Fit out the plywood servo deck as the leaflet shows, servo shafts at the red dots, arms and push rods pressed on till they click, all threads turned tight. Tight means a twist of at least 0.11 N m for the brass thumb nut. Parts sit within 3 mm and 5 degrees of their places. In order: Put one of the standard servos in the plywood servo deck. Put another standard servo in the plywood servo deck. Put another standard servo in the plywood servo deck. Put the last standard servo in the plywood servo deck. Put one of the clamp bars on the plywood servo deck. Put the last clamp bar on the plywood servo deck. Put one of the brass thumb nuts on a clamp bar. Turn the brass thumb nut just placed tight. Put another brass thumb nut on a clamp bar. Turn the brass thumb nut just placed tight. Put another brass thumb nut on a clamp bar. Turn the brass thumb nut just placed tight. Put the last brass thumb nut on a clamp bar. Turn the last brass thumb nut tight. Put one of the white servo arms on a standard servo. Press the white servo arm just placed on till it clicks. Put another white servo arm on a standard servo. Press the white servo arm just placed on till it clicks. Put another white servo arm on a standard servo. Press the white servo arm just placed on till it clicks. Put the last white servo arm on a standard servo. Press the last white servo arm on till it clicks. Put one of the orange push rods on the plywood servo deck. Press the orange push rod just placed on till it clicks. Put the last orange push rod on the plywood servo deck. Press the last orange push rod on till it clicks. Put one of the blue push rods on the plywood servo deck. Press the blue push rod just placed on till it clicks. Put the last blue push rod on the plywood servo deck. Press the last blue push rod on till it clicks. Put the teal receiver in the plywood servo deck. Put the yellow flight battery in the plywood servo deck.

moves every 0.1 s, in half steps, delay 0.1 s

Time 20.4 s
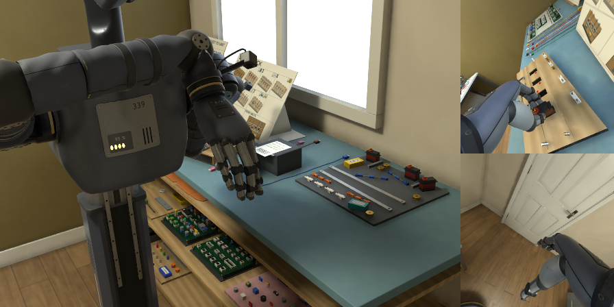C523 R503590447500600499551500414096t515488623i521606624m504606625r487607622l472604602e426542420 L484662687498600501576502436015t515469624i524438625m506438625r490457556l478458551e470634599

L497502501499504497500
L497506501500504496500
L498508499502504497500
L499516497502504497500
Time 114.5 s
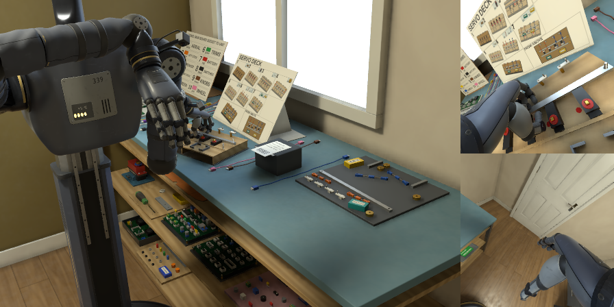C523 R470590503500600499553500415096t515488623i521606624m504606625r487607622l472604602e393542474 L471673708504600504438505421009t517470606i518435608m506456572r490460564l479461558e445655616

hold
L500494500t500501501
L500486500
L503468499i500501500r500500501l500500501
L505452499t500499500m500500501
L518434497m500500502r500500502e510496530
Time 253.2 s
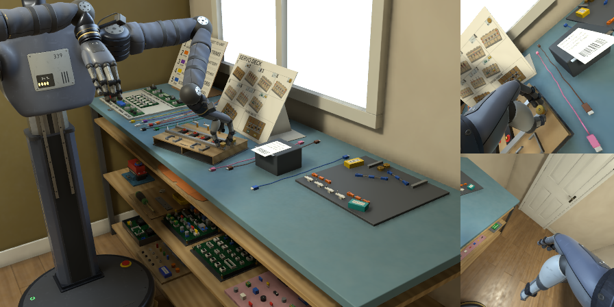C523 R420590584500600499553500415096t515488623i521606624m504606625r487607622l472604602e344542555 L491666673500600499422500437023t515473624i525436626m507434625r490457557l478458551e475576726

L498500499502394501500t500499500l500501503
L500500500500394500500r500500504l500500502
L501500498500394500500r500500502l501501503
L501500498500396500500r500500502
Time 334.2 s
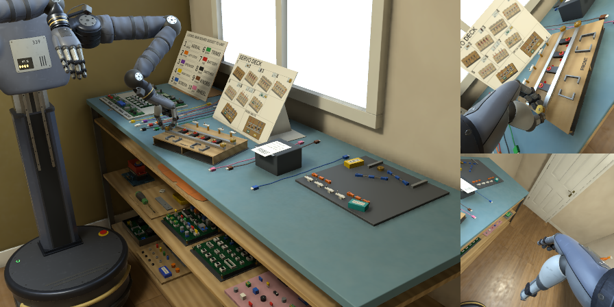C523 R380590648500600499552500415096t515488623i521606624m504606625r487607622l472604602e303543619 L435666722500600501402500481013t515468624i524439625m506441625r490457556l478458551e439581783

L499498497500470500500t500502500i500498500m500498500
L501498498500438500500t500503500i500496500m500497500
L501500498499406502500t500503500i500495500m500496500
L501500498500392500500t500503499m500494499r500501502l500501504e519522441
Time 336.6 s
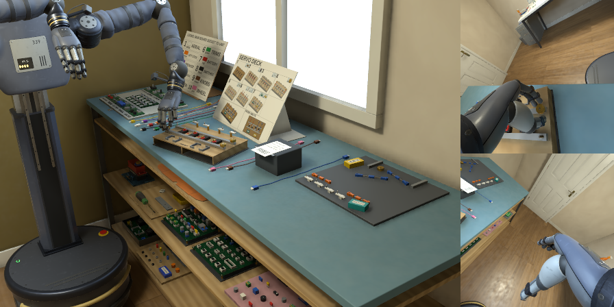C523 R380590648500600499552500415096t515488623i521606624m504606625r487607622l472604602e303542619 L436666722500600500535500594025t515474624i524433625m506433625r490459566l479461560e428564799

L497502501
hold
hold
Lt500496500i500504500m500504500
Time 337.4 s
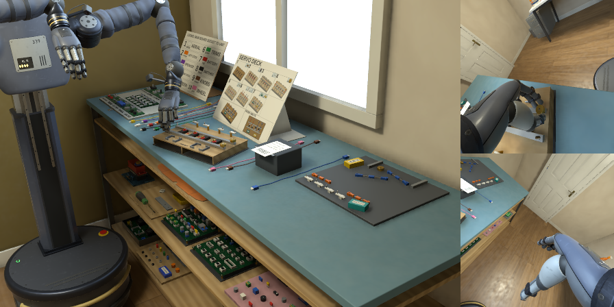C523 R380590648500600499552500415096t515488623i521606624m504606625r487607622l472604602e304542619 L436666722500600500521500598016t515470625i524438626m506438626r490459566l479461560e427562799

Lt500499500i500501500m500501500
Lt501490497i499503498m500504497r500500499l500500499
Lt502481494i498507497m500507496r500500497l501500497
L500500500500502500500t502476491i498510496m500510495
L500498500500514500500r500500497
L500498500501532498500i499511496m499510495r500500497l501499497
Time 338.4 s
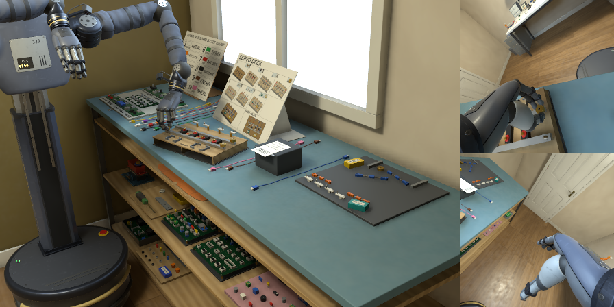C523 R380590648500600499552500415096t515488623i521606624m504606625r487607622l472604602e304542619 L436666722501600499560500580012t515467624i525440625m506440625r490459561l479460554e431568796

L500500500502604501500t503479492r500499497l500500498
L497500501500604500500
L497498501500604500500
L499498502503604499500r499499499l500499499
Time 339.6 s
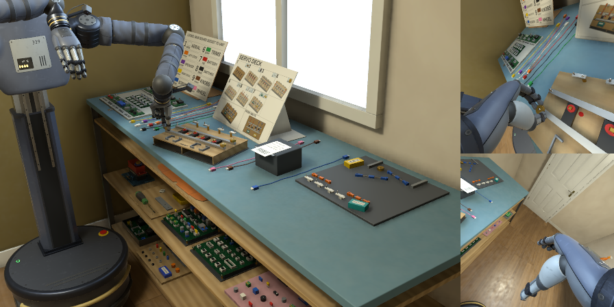C523 R380590648500600499552500415096t515488623i521606624m504606625r487607622l472604602e303542619 L435666722499600500517500401012t519468624i523439625m506441625r490457556l478458551e444589768

L502500501500574500500t496478492i499511496e501492503
L502500501501546498500t495478492
L502498501501522498500m500507497
hold
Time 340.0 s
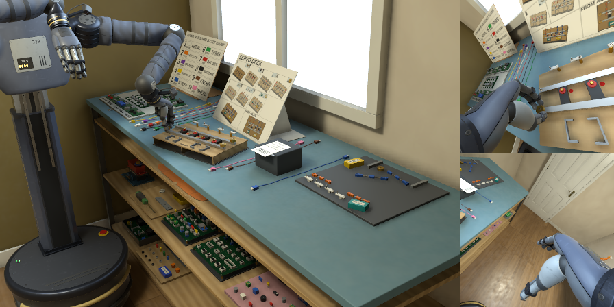C523 R380590648500600499552500415096t515488623i521606624m504606625r487607622l472604602e303542619 L435666722499600500463500407011t520467624i524440625m506442624r490457556l478458550e444588768

hold
L504498500498512499500t494479492
L504498500498524499500
L504498500500528500500t493479492
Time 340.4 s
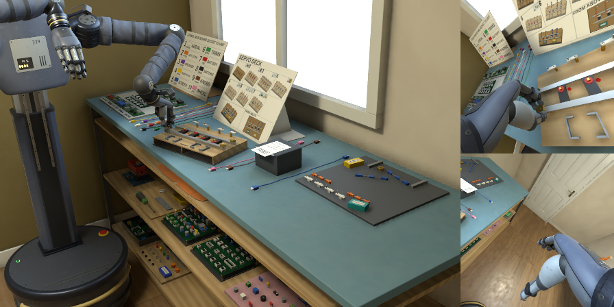C523 R380590648500600499552500415096t515488623i521606624m504606625r487607622l472604602e303542619 L435666722499600500456500410011t519467624i524440625m506442624r490457556l478458550e444588768

L504498500500528500500
L504498500498518499500
hold
Lt492479492m500505498
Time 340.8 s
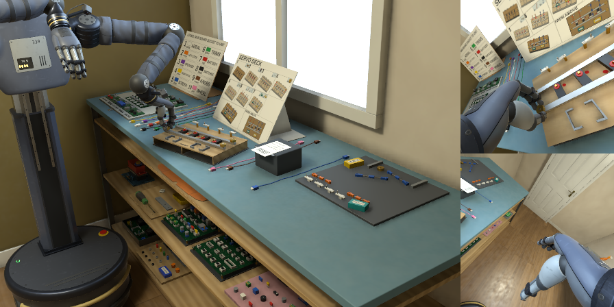C523 R380590648500600499552500415096t515488623i521606624m504606625r487607622l472604602e303542619 L435666722499600500440500420011t519467624i524440625m506442624r490457556l478458550e443587770

hold
hold
L503500499500512500500
L503500499500524500500
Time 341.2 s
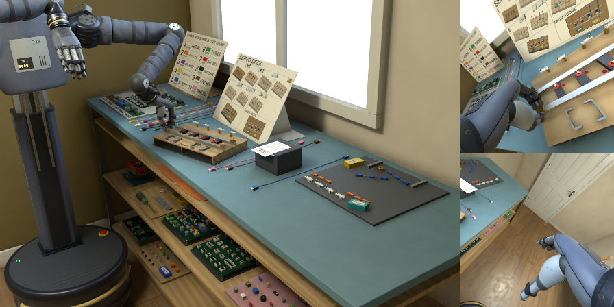C523 R380590648500600499552500415096t515488623i521606624m504606625r487607622l472604602e303542619 L435666722500600500440500420011t517467624i524440625m506442625r490457556l478458550e443587770

L504500500500530500500
L504500500498528499500
L503498499498518499500
hold
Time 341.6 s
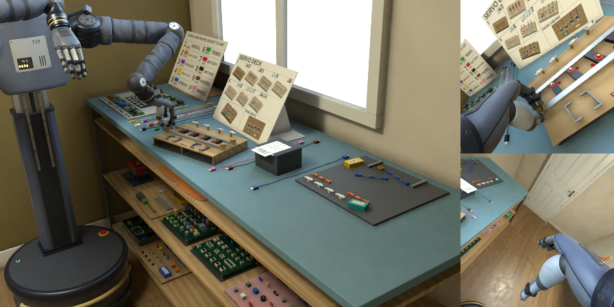C523 R380590648500600499552500415096t515488623i521606624m504606625r487607622l472604602e303542619 L435666722500600501425500433011t516467624i524440625m505442624r490457556l478458550e443587772

L504500500
hold
Lt493479491
hold
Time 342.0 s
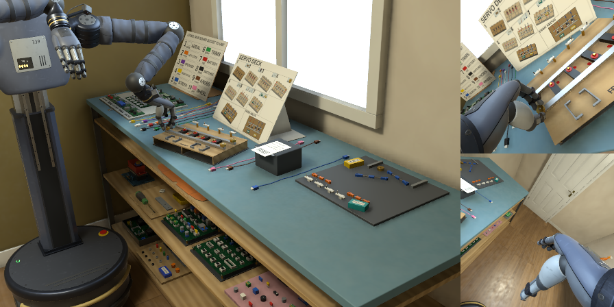C523 R380590648500600499552500415096t515488623i521606624m504606625r487607622l472604602e303542619 L435666722500600501424500436011t516468624i524440625m505442625r490457556l478458550e443586773

L504500500500502500500
L504500500500512500500
L504498500499522502500
L504498500497528501500
L503500499498528499500
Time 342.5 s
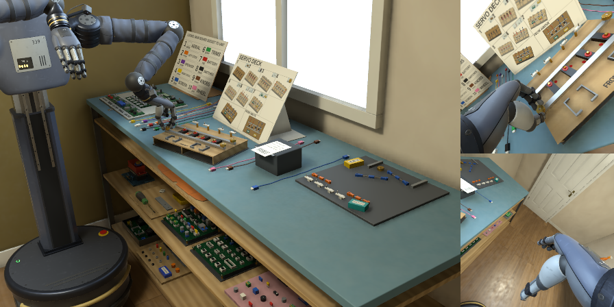C523 R380590648500600499552500415096t515488623i521606624m504606625r487607622l472604602e303542619 L435666722499600501417500444011t516468624i524440625m505442624r490457556l478458550e442586774

L503498499500518500500
L504498498500508500500
Lt497479492i497513495
Lt504482494i497513495
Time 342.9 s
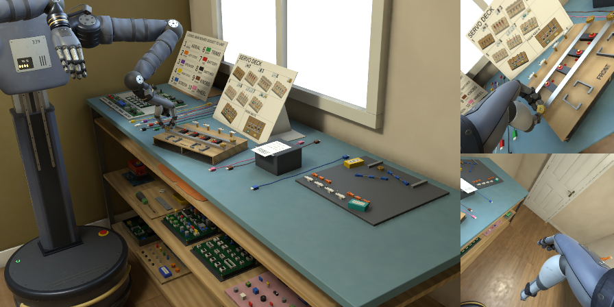C523 R380590648500600499552500415096t515488623i521606624m504606625r487607622l472604602e304542619 L435666723500600501411500454008t507465622i524439625m506444624r490457556l478458550e442585777

hold
Lt513487497i498511497m500506497
L501500494497500501500t513488497
L501500494497512501500t512488497i498512497m500507497
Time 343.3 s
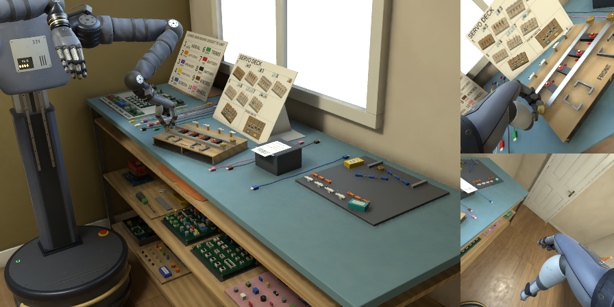C523 R380590648500600499552500415096t515488623i521606624m504606625r487607622l472604602e304542619 L435666723500600501411500455000t505457620i524440625m506445624r490457556l478458550e441584777

L501502494497524501500t512487496i498513496m500507497
L501502494497528501500
L502502492497528501500t511485495i497514495m499508497
L502502492498518499500
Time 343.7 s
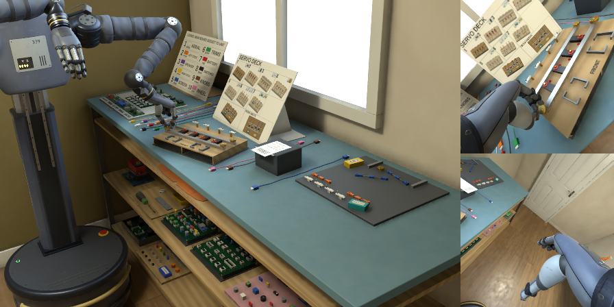C523 R380590648500600499552500415096t515488623i521606624m504606625r487607622l472604602e304542619 L435666723500600501405500470000t506458621i524440626m506446624r490457556l478458550e440582780

hold
L501504491
hold
hold
Lt511486496i499513496m500505497r500500501l500500501
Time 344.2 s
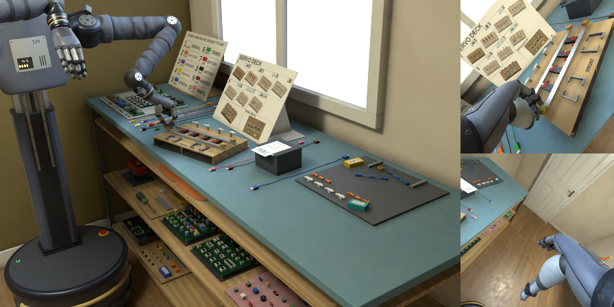C523 R380590648500600499552500415096t515488623i521606624m504606625r487607622l472604602e303542619 L436665723500600502403501475000t506458621i523440626m505447624r490457556l478458550e440582782

Lt509498500i500504498m501496499r500501504
Lt507512502i500494499m501487501r500502509l501502505
Lt506516503i500490500m500486501r500501506l501503508
Lt508518503i500491499m500485502
Lt510514502m500493501r500500502
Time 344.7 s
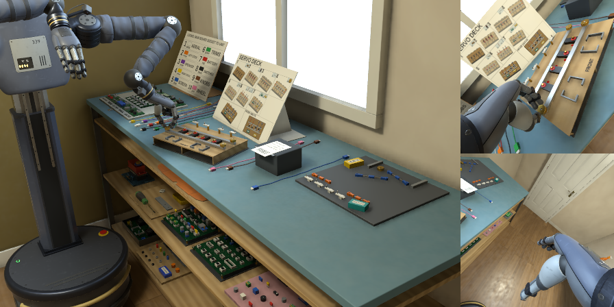C523 R380590648500600499552500415096t515488623i521606624m504606625r487607622l472604602e303542619 L436666723500600501403501476015t508467623i524435625m506437625r490459563l479460555e440582781

Lt505505500i499499499r500500502
Lt501499500
Li500501501m500501500r500500501
Lr500501501
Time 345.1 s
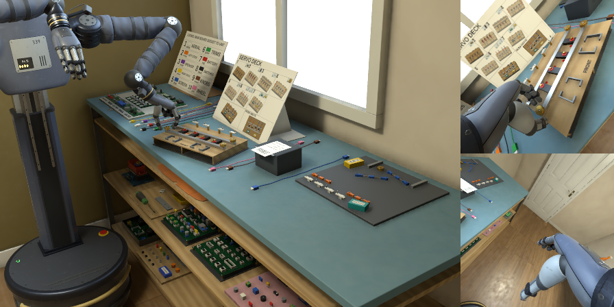C523 R380590648500600499552500415096t515488623i521606624m504606625r487607622l472604602e303542619 L436666722500600501403500475033t517478624i524430625m506430625r490459565l479461559e440582781

hold
hold
hold
L500494500
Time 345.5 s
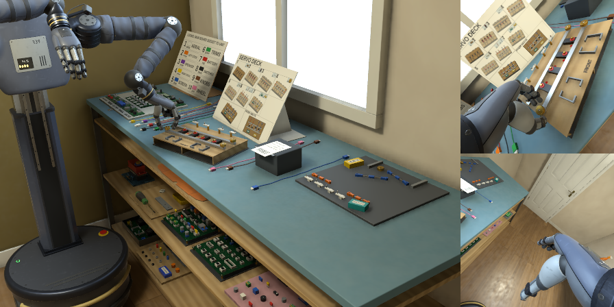C523 R380590648500600499552500415096t515488623i521606624m504606625r487607622l472604602e303542619 L436666722500600500403500475030t515476624i524431626m506431625r490460566l479461559e440582781

L500486500
L502472501500496500500
L502460504500492500500
L506456509500480500500
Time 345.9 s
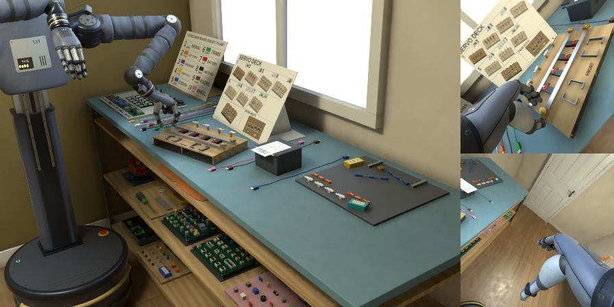C523 R380590648500600499552500415096t515488623i521606624m504606625r487607622l472604602e303542619 L436662722500600500404500473030t515476624i524431626m506431625r490460566l479461559e439581782

L514458516500468500500
L521468520500452500500
L527480526500440500500
L528486527500434500500
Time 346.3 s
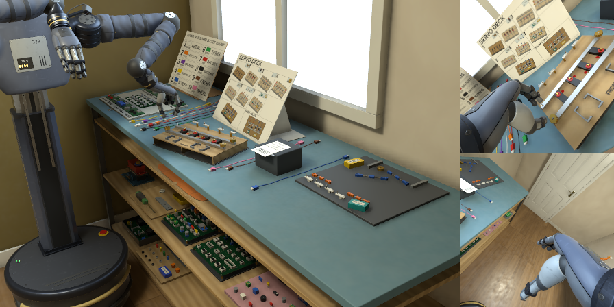C523 R380590648500600499552500415096t515488623i521606624m504606625r487607622l472604602e304542619 L439654726500600500415500447030t515476624i524431626m506431625r490460566l479461559e438578785

L529488529502432501500
L528490531502432501500
L530490532500432500500
L531490530500432500500
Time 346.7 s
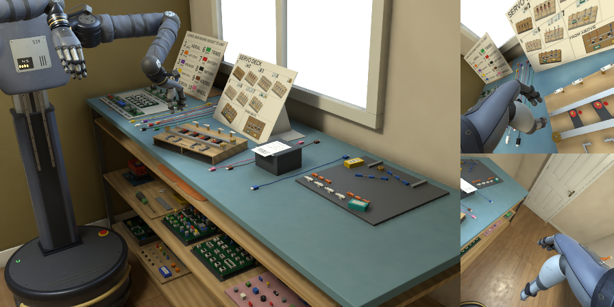C523 R380590648500600499552500415096t515488623i521606624m504606625r487607622l472604602e303542619 L445652732499600500446500416030t515476624i524431626m506431625r490460566l479461559e439578784

L529490529500432500500
L529490529500432500500
L528490531500432500500
L528488531500432500500
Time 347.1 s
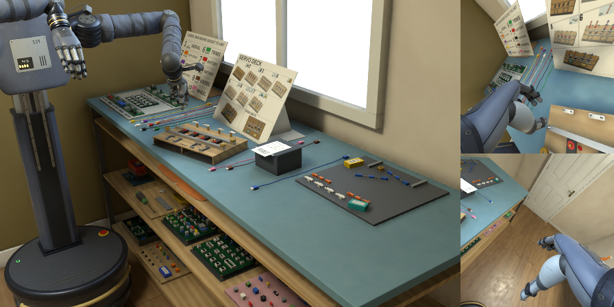C523 R380590648500600499552500415096t515488623i521606624m504606625r487607622l472604602e303542619 L452649739499600500500500400030t515476624i524431626m506431625r490460566l479461559e438576786

L530488532500432500500
L531490530500432500500
L529490529500432500500
L528490531500432500500
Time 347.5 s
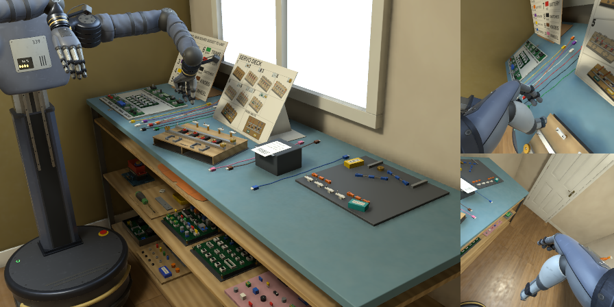C523 R380590648500600499552500415096t515488623i521606624m504606625r487607622l472604602e303542619 L458647745500600499550500413030t515476624i524431626m506431625r490460566l479461559e437575788

L528490531500432500500
Re498500499 L528490531500432500500e493502512
L529488529500434500500
L527488526500440500500
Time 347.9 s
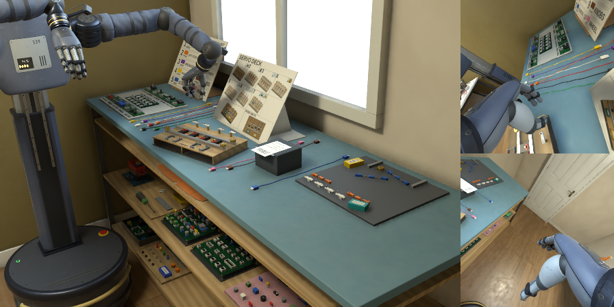C523 R380590648500600499552500415096t515488623i521606624m504606625r487607622l472604602e303542619 L465645752500600499586500449030t515476624i524431626m506431625r490460566l479461559e435574790

L520492524500448500500
L516494517501464498500
L510496511501476498500
L504498505
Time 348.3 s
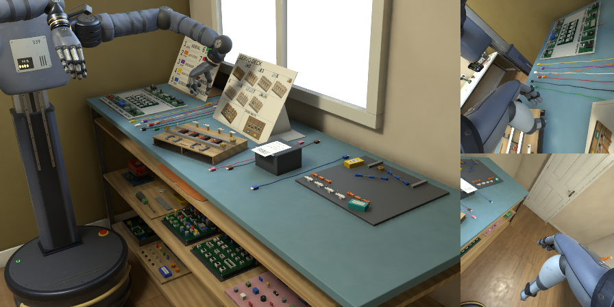C523 R380590648500600499552500415096t515488623i521606624m504606625r487607622l472604602e303542619 L469643756500600500598500480030t515476624i524431626m506431625r490460566l479461559e434574792

hold
L500500500500500500500
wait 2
B503500500
B508500500
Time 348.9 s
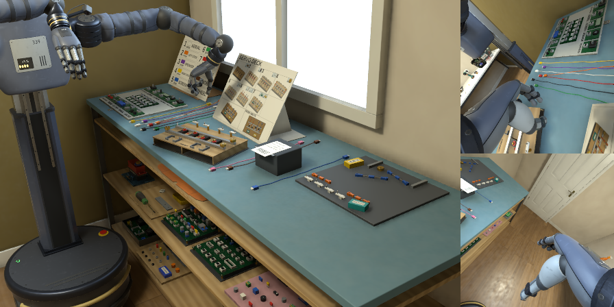C523 R380590648500600499552500415096t515488623i521606624m504606625r487607622l472604602e303542619 L470643757500600500599500484030t515476624i524431626m506431625r490460566l479461559e434574792

B513500500
B519500500
B525500499
B530500499
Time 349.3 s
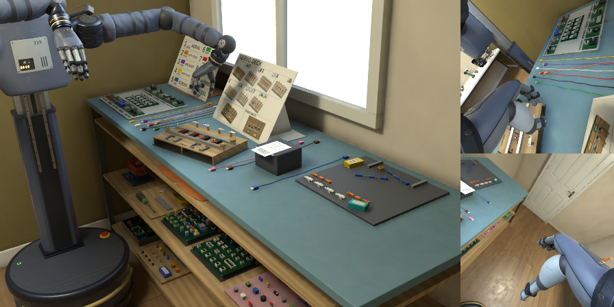C523 R384590643500600499552499415096t515488623i521606624m504606625r487607622l472604602e306542615 L473643752500600500599500484030t515476624i524431626m506431625r490460566l479461559e436574788

B535500499
B541500499
B545500499
B549500500
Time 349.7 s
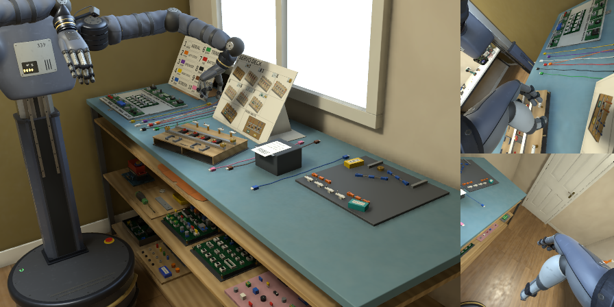C523 R392590629500600499552499415096t515488623i521606624m504606625r487607622l472604602e314542602 L481643738500600500599500483030t515476624i524431626m506431625r490460566l479461559e444574775

B554500500
B558500500
B561500500
B564500500
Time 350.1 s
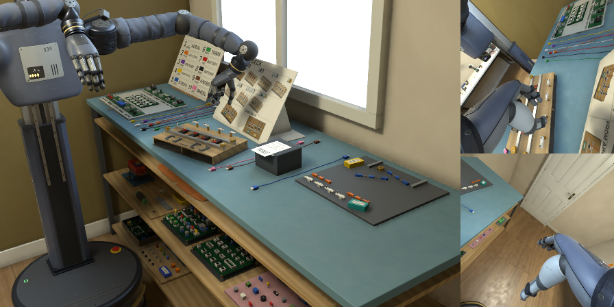C523 R404590609500600499552500415096t515488623i521606624m504606625r487607622l472604602e326542583 L493643718500600500599500483030t515476624i524431626m506431625r490460566l479461559e456574756

B567500499
B570500499
B572500500
B573500500
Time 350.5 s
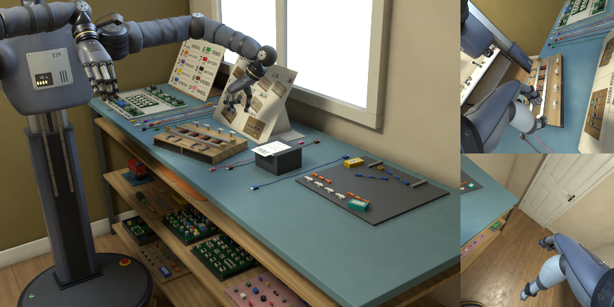C523 R419590584500600499552500415096t515488623i521606624m504606625r487607622l472604602e340542559 L509643692500600500599500483030t515476624i524431626m506431625r490460566l479461559e471574731

B574500500
B575500500
B575500500
B575500499
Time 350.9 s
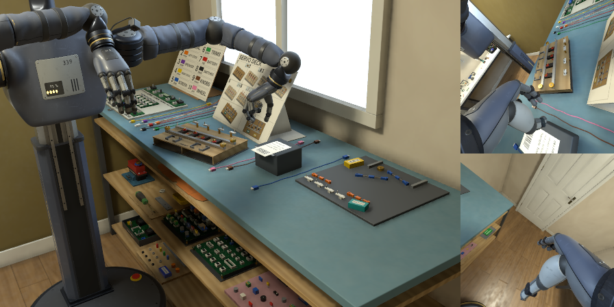C523 R436590556500600499552500415096t515488623i521606624m504606625r487607622l472604602e357542531 L525643665500600500599500483030t515476624i524431626m506431625r490460566l479461559e487574704

B575500499
B574500500
B572500500
B570500500
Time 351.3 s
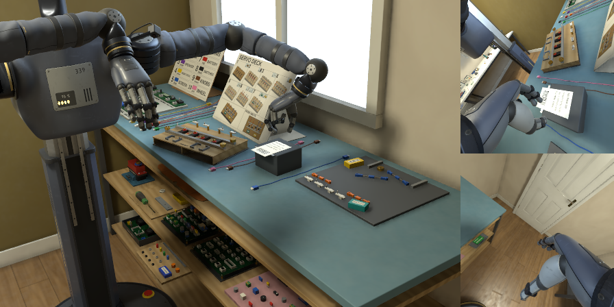C523 R453590529500600499552500415096t515488623i521606624m504606625r487607622l472604602e373542504 L542643637500600500599500483030t515476624i524431626m506431625r490460566l479461559e504574676

B568500500
B565500500
B562500499
B559500499
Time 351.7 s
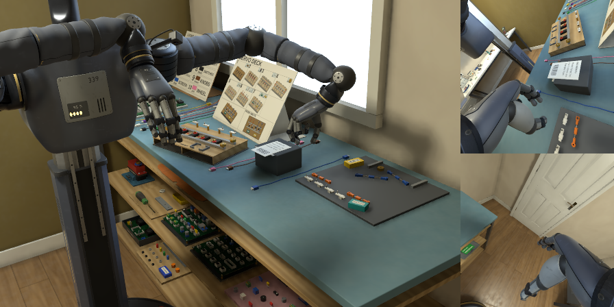C523 R468590504500600500552500415096t515488623i521606624m504606625r487607622l472604602e389542479 L557643612500600500599500483030t515476624i524431626m506431625r490460566l479461559e519574651

B555500500
B551500500
B547500500
B542500500
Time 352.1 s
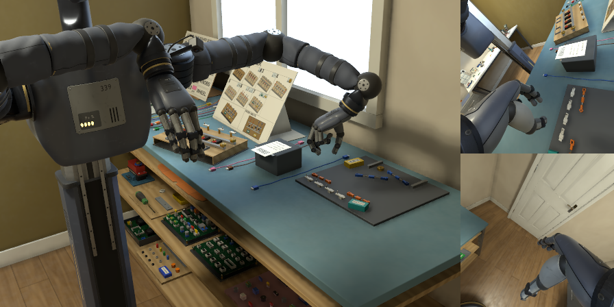C523 R480590484500600500552500415096t515488623i521606624m504606625r487607622l472604602e401542458 L569643592500600500599500483030t515476624i524431626m506431625r490460566l479461559e532574631

B537500500
B532500500
B526500500
B521500500
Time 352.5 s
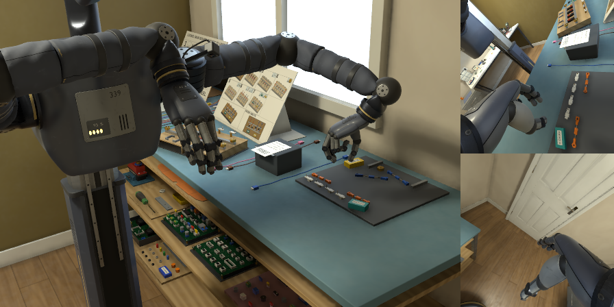C523 R488590471500600500552500415096t515488623i521606624m504606625r487607622l472604602e409542444 L577643579500600500599500483030t515476624i524431626m506431625r490460566l479461559e541574617

B516500500
B510500500
hold
hold
